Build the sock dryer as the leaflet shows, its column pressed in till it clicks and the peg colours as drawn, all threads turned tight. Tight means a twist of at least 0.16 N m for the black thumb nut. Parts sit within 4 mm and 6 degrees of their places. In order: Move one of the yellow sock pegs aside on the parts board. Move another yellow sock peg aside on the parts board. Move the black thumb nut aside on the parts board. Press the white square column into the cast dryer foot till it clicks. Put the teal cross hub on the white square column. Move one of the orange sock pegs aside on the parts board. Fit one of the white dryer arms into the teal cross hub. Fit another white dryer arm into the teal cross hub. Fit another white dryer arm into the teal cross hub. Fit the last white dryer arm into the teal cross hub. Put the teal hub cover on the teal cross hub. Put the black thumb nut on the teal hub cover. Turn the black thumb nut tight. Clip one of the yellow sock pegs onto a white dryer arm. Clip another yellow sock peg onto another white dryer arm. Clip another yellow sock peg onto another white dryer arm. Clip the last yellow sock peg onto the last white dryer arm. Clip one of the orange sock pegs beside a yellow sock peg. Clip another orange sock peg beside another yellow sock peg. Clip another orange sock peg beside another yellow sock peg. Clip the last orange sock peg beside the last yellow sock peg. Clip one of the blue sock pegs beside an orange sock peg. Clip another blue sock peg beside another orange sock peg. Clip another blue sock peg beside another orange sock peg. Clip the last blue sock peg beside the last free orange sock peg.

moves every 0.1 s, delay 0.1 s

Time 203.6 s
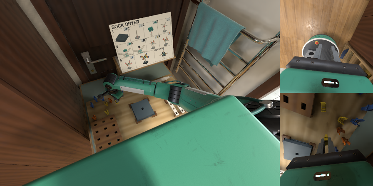C556 R462689359500600500419500559011e550625332 L414736182500600500457500590030e476621146 E477557

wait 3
R500502500
R500506500
R501510499
R501512499
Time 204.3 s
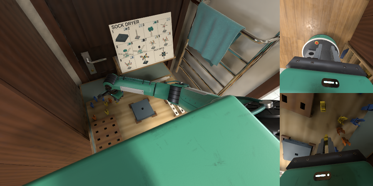C556 R462691359500600500419500559011e549626331 L414736182500600500457500590030e476621146 E477557

R500511500
R500507500
R501503500
hold
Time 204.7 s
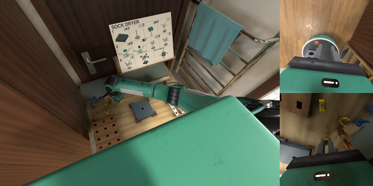C556 R461695359500600500419500559011e548627330 L414736182500600500457500590030e476621146 E477557

hold
R501502500500500500512
hold
hold
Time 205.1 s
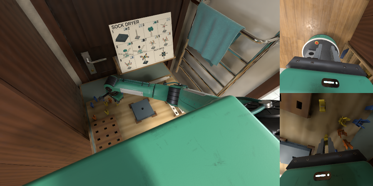C556 R461695359500600500419500559017e548627331 L414736182500600500457500590030e475621146 E477557

R501498499
hold
hold
hold
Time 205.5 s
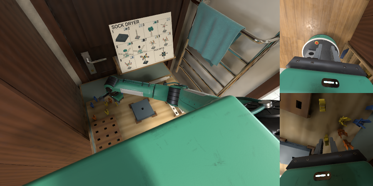C556 R462696359500600500419500559023e548627330 L414736182500600500457500591030e476621146 E477557

R501494500
R500488499
R498481497500501500500
R495477493500502500505
